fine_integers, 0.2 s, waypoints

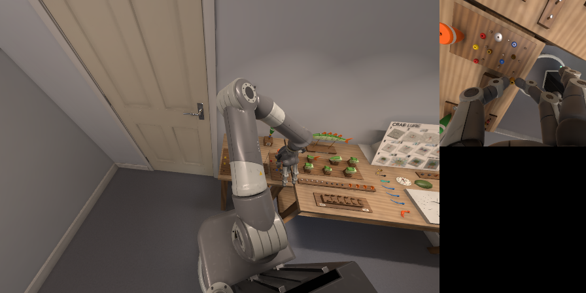R 351 -350 102, 0 0 -100, -100 4 0, 9, tips 0 -18 175, 30 100 174, 0 14 177, -30 100 174. Camera 13 134 867, 61 -18 -77, -29 -96 0
35071,-35015,10150,-21704,22680,-33,928,0,-1845,17530,3034,9973,17397,0,1414,17747,-3034,9984,17389

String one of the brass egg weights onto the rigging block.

35327,-34885,13840,-21901,22490,-31,0,0,-1396,17368,3034,9983,17389,0,809,17516,-3034,9943,17410
